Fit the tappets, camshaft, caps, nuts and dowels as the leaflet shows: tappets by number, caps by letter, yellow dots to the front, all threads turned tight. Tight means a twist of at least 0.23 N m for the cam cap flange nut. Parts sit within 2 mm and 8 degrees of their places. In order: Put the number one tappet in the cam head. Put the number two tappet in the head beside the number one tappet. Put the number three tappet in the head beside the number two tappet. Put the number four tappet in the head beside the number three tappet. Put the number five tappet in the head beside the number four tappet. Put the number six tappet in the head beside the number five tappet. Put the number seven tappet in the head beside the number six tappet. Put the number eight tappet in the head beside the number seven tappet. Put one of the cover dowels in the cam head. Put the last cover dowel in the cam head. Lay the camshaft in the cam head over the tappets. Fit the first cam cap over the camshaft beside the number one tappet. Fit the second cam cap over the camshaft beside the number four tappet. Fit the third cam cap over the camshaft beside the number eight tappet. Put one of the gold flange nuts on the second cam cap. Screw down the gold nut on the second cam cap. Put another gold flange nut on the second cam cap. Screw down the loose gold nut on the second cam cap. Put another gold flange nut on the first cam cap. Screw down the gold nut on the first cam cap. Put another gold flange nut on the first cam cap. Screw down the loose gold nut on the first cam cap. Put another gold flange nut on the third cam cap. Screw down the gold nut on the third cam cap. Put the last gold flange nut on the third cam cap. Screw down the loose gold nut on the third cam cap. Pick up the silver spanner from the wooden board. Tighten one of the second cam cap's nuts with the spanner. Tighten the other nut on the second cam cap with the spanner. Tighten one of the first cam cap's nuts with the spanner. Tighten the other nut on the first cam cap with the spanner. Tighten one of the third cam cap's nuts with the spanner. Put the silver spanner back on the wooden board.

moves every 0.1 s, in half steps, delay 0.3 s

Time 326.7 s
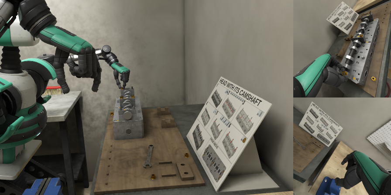C514 R463530397500600500600500507030t515516625i515578626m506544574r490540566l478539559e401544352 L462581625504600498407504537006t515469625i516441626m507455563r490458556l478458551e361539604

L502498499502410499500t500499500
L502498499502410499500
L502500499502408499500e529470498
L502500499500406500500
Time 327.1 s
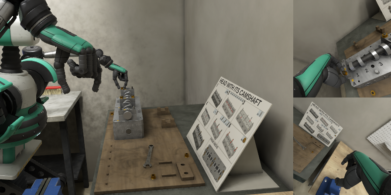C514 R463530397500600500600500507030t515516625i515578626m506544574r490540566l478539559e401544352 L462581625505600501405505469008t516470625i515439625m507455563r490458556l478458551e355526598

L503500500500394500500i500501500
L501500502500386500500
L500500500500408500500i500499500m500500502r500500503l500502503
L497500500501444502500i500498500m500501507r500501504l500501503e552552525
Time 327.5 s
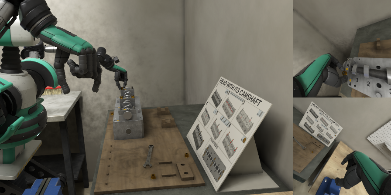C514 R463530397500600500600500507030t515516625i515578626m506544574r490540566l478539559e402544352 L462581625503600504442505418007t516469625i515439625m507455563r490458556l478458551e364523600

L497500500501466502500m500500505r500503505l501502506
L497500500501472502500t499500500m500500503r500501505l501500503
L500500500498474501500m500500502r500500504l500500503
L500500500498474501500r500499503l500500502
